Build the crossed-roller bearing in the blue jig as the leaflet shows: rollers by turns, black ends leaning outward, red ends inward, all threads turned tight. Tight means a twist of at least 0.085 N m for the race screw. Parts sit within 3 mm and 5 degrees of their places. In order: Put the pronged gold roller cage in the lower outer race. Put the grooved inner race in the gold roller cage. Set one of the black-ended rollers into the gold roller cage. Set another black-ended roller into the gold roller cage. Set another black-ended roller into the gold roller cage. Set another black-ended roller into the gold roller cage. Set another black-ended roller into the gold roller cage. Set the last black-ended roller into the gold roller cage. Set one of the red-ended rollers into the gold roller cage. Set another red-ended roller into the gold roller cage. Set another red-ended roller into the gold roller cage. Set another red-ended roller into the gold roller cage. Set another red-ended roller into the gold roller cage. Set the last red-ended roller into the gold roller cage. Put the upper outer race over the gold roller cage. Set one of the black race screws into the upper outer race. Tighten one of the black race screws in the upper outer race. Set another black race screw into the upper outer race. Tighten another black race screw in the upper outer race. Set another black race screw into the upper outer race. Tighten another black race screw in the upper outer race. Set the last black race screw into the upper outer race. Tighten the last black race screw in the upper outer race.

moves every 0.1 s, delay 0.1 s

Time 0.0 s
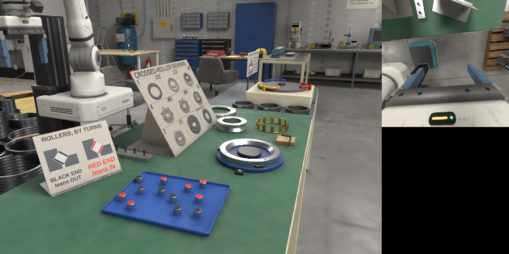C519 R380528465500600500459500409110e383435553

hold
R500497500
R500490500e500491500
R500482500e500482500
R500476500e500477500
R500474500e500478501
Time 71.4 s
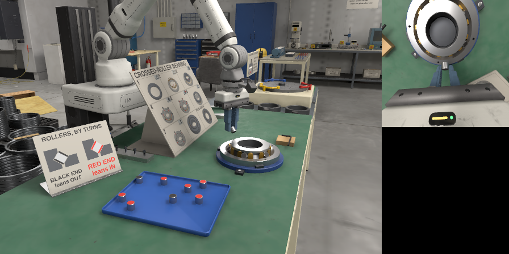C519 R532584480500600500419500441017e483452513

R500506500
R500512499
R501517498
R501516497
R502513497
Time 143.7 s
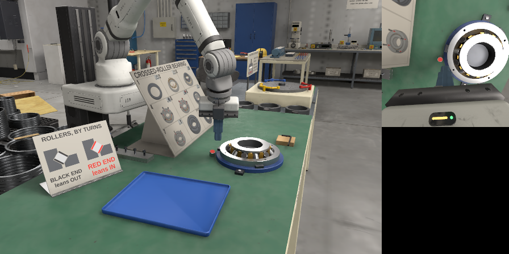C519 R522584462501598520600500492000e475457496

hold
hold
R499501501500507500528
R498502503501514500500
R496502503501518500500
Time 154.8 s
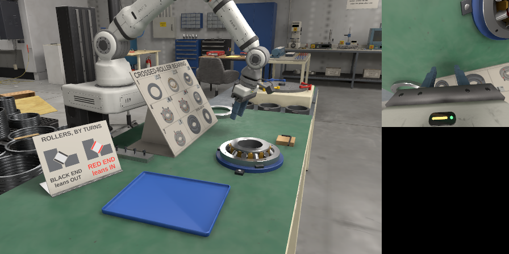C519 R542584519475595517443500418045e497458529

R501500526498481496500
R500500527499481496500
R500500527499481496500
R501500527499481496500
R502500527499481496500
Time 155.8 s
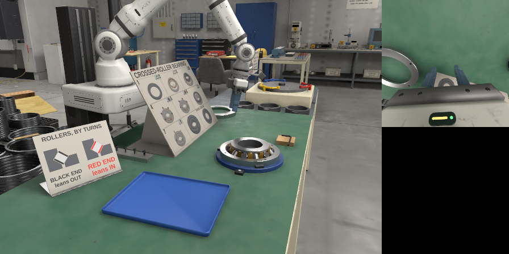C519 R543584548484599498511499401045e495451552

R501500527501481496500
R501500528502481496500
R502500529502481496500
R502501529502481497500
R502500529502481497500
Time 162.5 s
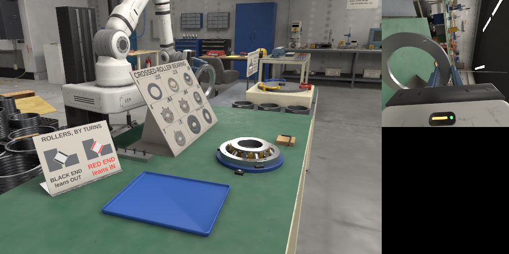C519 R517546604579518441515402490027e456447616

R534483481500514499500
R538487476500516498500
R537489472500516499500
R532491466500517499500
R527493461500517499500
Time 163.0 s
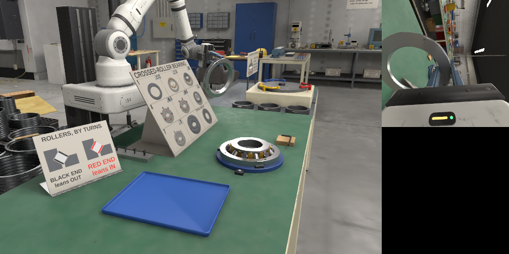C519 R536540592560518422511402486027e468446606

R523494457499517499500
R519496455499516500500
R514497453500516500500
R511497452500515499500
R510498452500515499500
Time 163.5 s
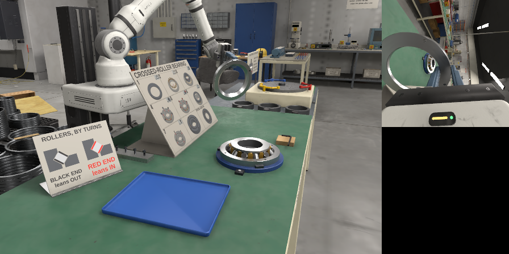C519 R547539568533518407507402483027e482450596

R509499452499515500500
R508499452499515500500
R508499452499514499500
R508499452500514499500
R509498453500515500500
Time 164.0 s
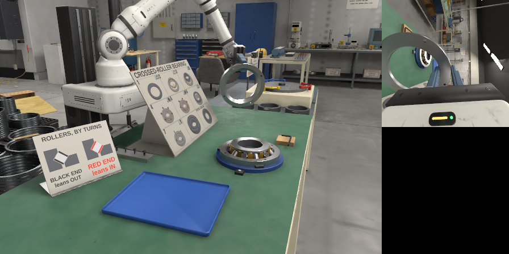C519 R552540542507517402502402483027e493454582

R508498453499515500500
R508499453499514499500
R506499453499514499500
R505498453500515500500
R503498453499515500500
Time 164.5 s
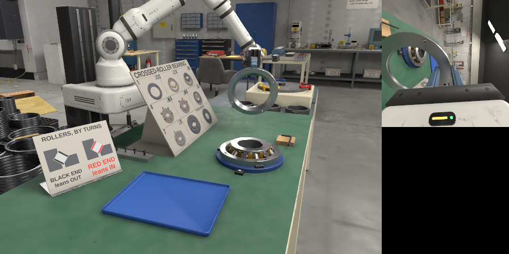C519 R556541516479518404497402483027e503462567

R502499452499515500500
R500499452499515500500
R498499453499515500500
R495499454499514499500
R494499456499514500500
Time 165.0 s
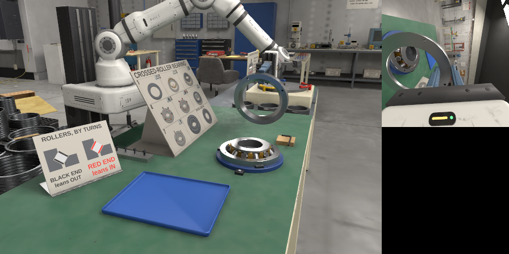C519 R557543491452518414492402484027e510473549

R495502463499512500500
R497507473499509500500
R498509486499505500500
R499508496
R499504501
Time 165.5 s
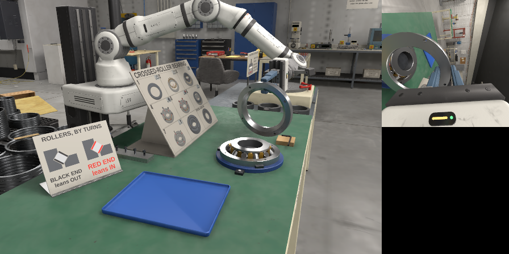C519 R555548475438518423489402486027e514486536

hold
hold
hold
hold
R499495501499500501500
R499495501
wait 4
R498495502
hold
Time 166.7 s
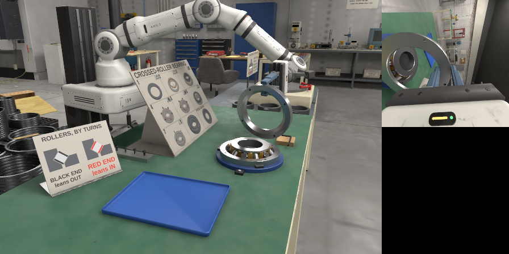C519 R556549475438518423489402486027e514487536

R498495502
hold
hold
R499500502
R499505503
R499506501500500500500
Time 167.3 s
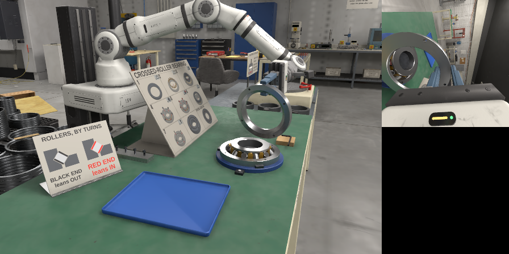C519 R555549476438518423489402486027e514487536

R497503498501500498500
R491500493505500495500
R487500488508500493500
R485502484511500492500
R484504482512500491500
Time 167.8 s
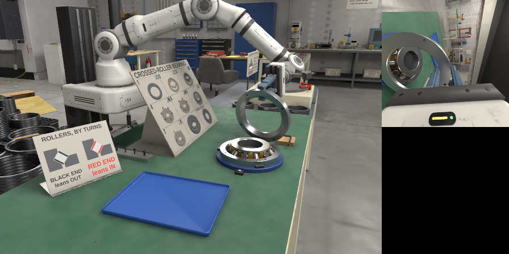C519 R553553473440528425482404479027e512483534

R483506482513500490500
R483507483513500490500
R484509484513500490500
R485510485513500490500
R486511485513500490500
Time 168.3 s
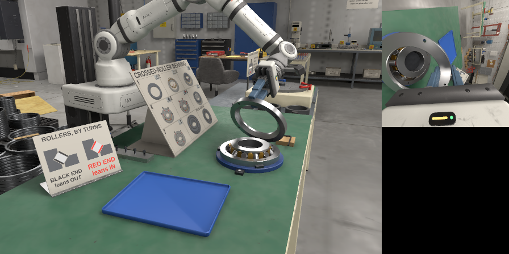C519 R545558463449556435465417456027e503469526

R486512486513500490500
R487514487513500490500
R488515487512500490500
R489516488512500490500
R490517489513500490500
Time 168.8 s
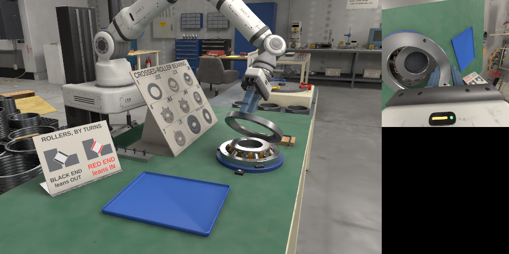C519 R538566455462579452450439438027e494462517

R491518491513499490500
R492519492512499490500
R494520494513500489500
R495520495513500490500
R497516496510500491500
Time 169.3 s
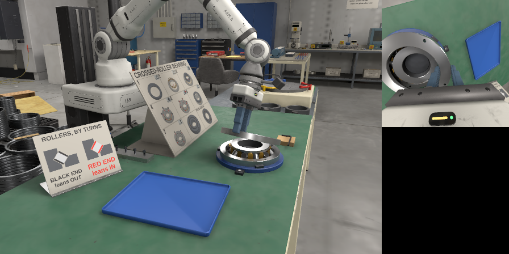C519 R534578450479594474441467426027e488461507

R498512498507500493500
R500505500
R500500500501500499500
hold
hold
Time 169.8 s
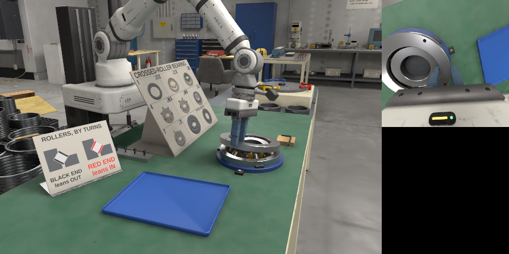C519 R533584448489598486439483423027e485463501

hold
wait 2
R500500501501501499500
R501502501502501498500
R501504500503501497500
R501503499503501497500
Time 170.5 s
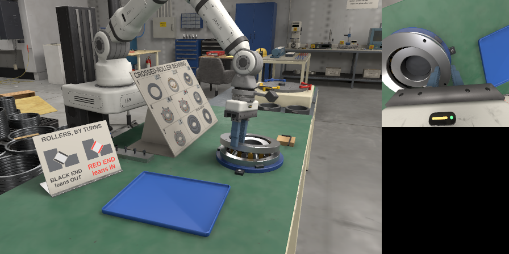C519 R533586448491599488439485423027e485464500

R501501500
hold
hold
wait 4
R500498500500502500500
hold
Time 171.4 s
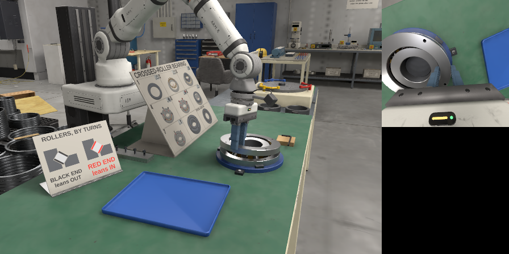C519 R533587448493599491438489422027e485465499

R500498500500502500500
hold
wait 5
R500500499501501498500
R499505498504501496510
R499504498
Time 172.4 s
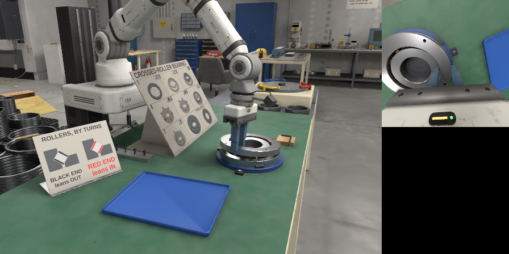C519 R533588448495600494438492422027e485466498

hold
hold
R499500499500501500513
hold
hold
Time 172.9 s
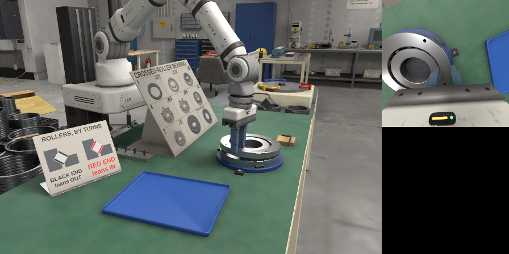C519 R533589448497600497437496422029e484466496

hold
hold
R500500501
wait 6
R500502500
hold
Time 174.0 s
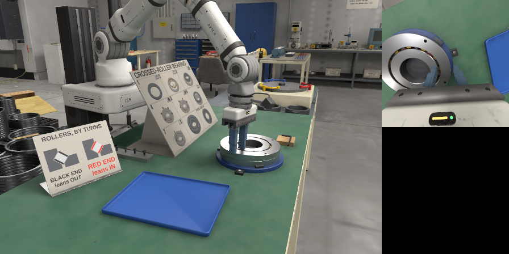C519 R533589447497600497437495423040e484466496

R501502500
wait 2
R501492501501500499500
R500484501502499498482
R495481500502494498500
R489486501502488499500
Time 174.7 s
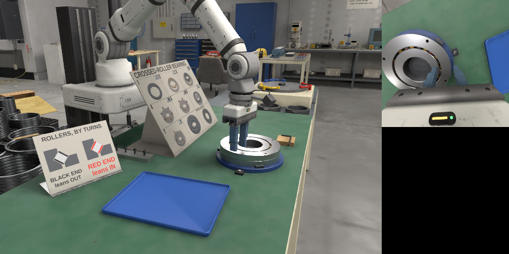C519 R533586448499600498437498422039e483465497

R485492501501484499500
R483498501501482500500
R482499500500480500500
R482500500500480500500
R482500501500480500500
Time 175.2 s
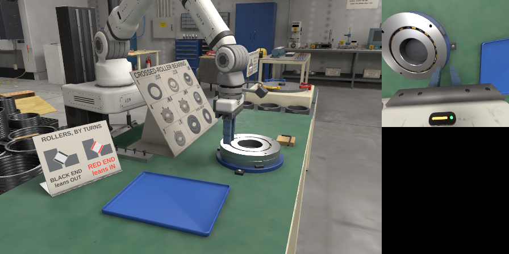C519 R526582448500600500462500408022e477459497

R481500501500480500500
R481500500500480500500
R482499500500481500500
R483499500500481500500
R482500501500480500500
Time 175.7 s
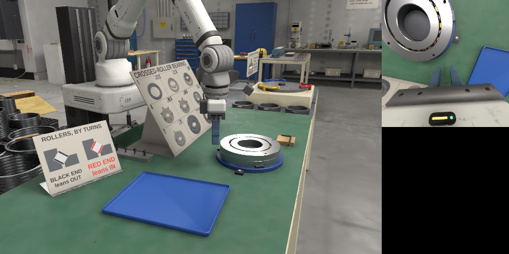C519 R516582448500600500498500400022e473455496

R481500501500480500500
R482500500500480500500
R482500500500480500500
R482500500500480500500
R481500500500481500500
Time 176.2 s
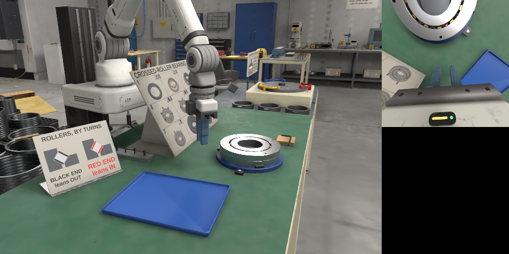C519 R507582448500600500534500406022e468452496

R482499500500481500500
R482499501500480501500
R482500501500480501500
R482500500500480500500
R482500500500481499500
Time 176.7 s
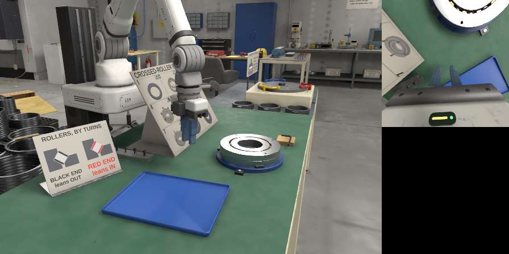C519 R497582448500600500565500424022e463449495

R480500501500481500500
R478501503501481500500
R472502506502482499500
R466503510504485497500
R465503513505490497500
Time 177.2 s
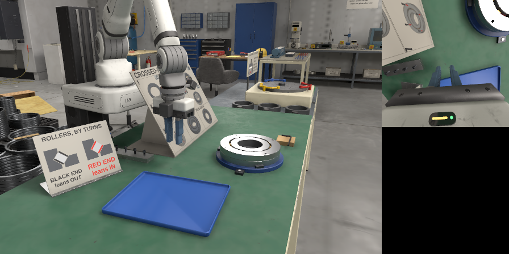C519 R485583449501600502587500451022e457447494

R466504514506495497500
R467505515507498497500
R468505515507500497500
R472504514506500497500
R479503510505500498500
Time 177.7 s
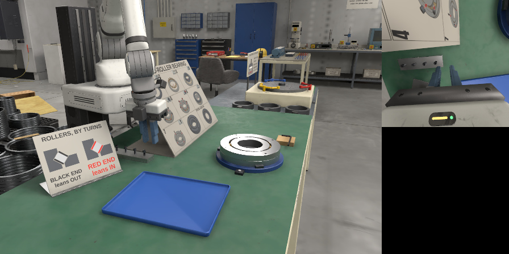C519 R467585456506599513591500459022e446445491

R489502505
hold
hold
hold
hold
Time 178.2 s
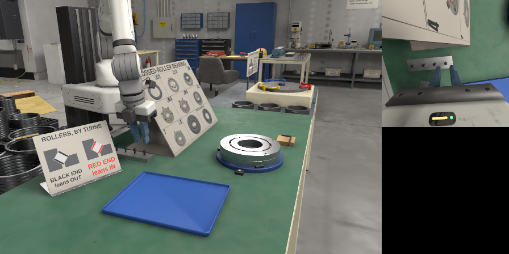C519 R462586459508598517591500459022e443445489

hold
hold
R501506502
R502513503
R502516504
R502516503
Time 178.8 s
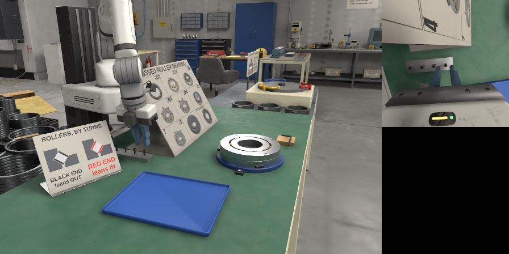C519 R462590460508598517591500459022e444446488

R501513502
R501510501
R500505500
R500502500
hold
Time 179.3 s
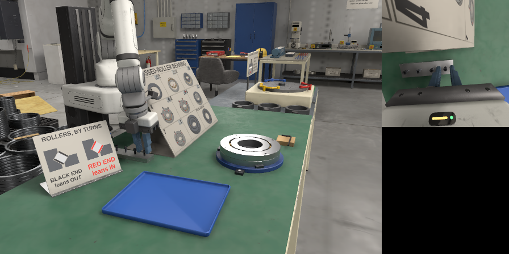C519 R463595460508598517591500459022e446450485

R500500500500500500478
hold
hold
hold
hold
hold
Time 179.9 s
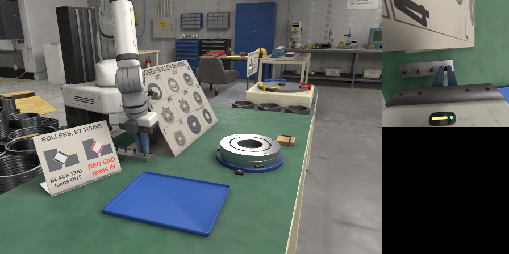C519 R463595460508598517591500459009e446451484

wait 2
R500493500
R500486500
R503481497
R507478493
R514478488
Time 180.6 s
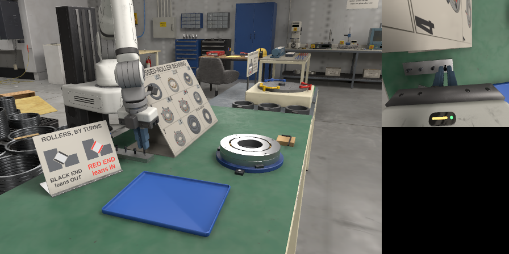C519 R463590460508598517591500459008e445447487

R522480485
R533486484500497500500
R542492485500493500500
R542496492500488500500
R538498498500484499500
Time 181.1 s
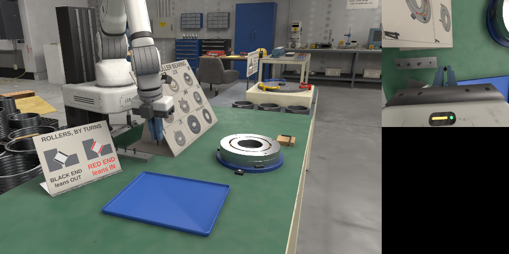C519 R477581453507598518593500464008e450446491

R535498501500482499500
R533498502500482500500
R533498502500481500500
R532499502500481499500
R532499502500482499500
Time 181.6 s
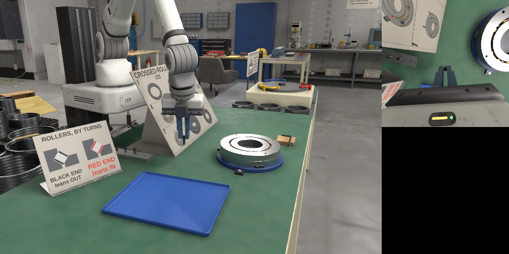C519 R496580453501598519600500495008e462451492

R532498502500482500500
R532498502500481500500
R532499502500481500500
R532499502500482499500
R531499502500482499500
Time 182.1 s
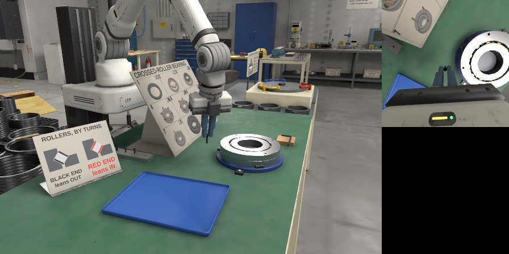C519 R513580454494598518596500529008e472456495

R527499502500485500500
R520499501500489500500
R511499500500494500500
hold
hold
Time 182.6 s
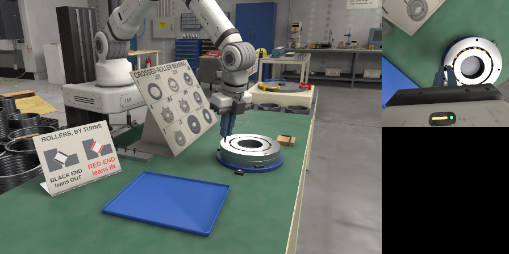C519 R525579455490598516586500551008e480462496

hold
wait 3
R500505500
R500509500
R500510500
R500509499
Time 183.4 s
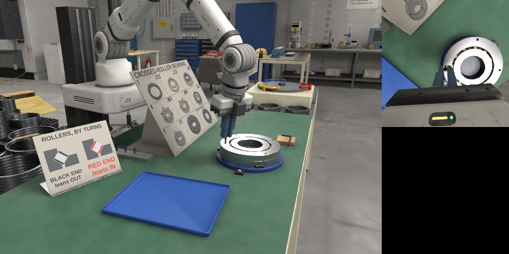C519 R525581455490598516586500551008e480463496

R500507499
R500506500
hold
hold
R500500500
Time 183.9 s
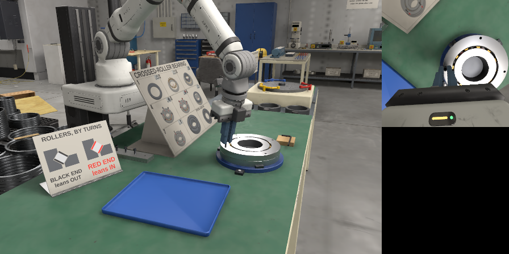C519 R525585455490598516586500551008e481465495

hold
hold
R500502500
R499505500
R499507500
R500507500500500500510
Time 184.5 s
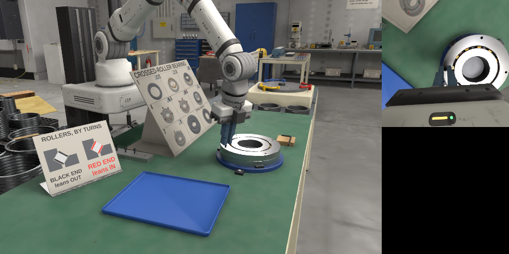C519 R525586455490598516586500551008e481466494

R500504500500500500507
hold
hold
R500499501499500499500
R500500501495500497500
